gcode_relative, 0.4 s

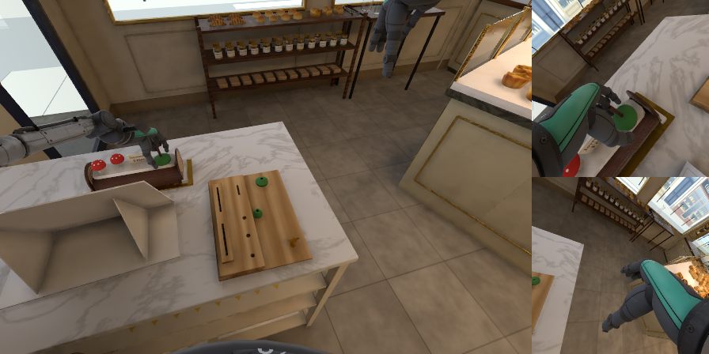R 589 -153 440, 0 0 -100, 100 0 0, 96, tips 15 -12 123, 21 106 124, 4 106 125, -13 107 122, -28 104 102. L 614 417 94, -2 -16 -99, -100 5 1, 42, tips 15 -8 124, 15 -85 125, 6 -44 74, -10 -41 65, -22 -40 59. Base. Camera 81 10 626, 67 8 -74, 12 -99 0

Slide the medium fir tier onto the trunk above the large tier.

T2 G91 G1 X-0.6 Y-3.7 Z57.1 A0.0 B0.0 C0.3 S40.9
T2 M100 (thumb) 0.0 -1.9 0.0
T2 M100 (index) 0.0 1.9 0.0
T2 M100 (ring) 0.0 1.0 1.0
T2 M100 (little) -0.1 1.1 0.5
